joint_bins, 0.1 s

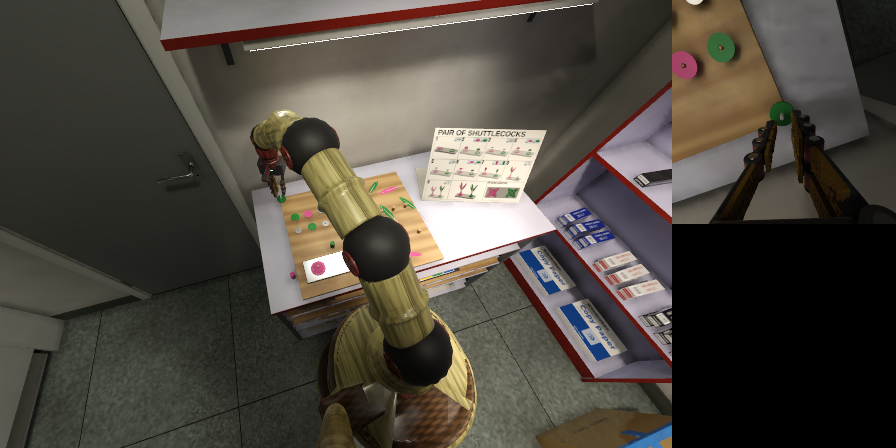R joints -11 47 18 62 0 52 35, 759 149 60, 0 0 -100, 41 91 0, 19. Torso joints 245. Camera 45 169 901, 49 -19 -85, -35 -94 0

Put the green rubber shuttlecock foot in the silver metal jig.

128 129 129 128 128 126 128 37 128
